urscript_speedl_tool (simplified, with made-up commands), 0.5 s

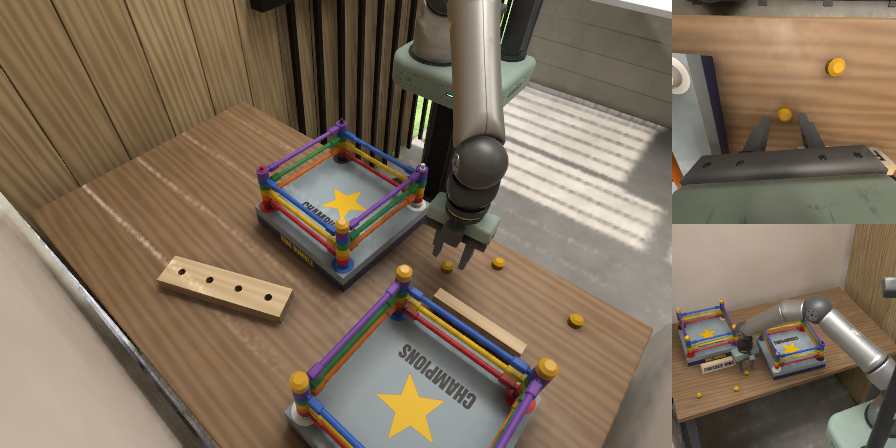R 202 611 467, 0 100 0, 80 0 -60, 42. Base. Camera 654, -2 74 67, 100 2 0

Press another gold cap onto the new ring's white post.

speedl(in_tool([-0.001, 0.001, 0.054, 0.00, 0.00, 0.00]), a=5)
rq_move(159)
set_base([0.000, 0.000, 0.000])
